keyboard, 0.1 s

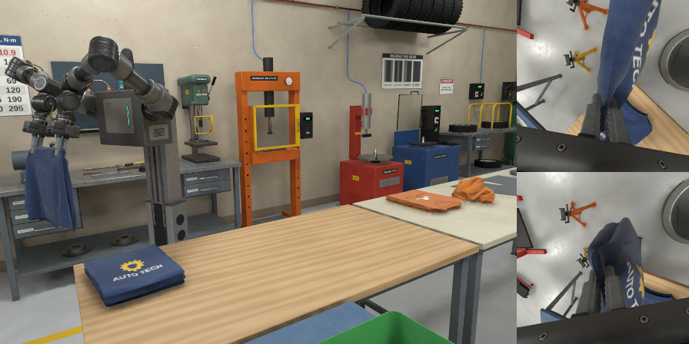R -955 169 1515, -17 95 -26, 52 31 80, 8. L -796 169 1412, -17 95 -26, 52 31 79, 8. Base. Camera 621, -1 19 98, 100 3 0

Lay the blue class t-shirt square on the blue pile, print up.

R> x2 L> a1 f1 x3 B 2 0 1.3
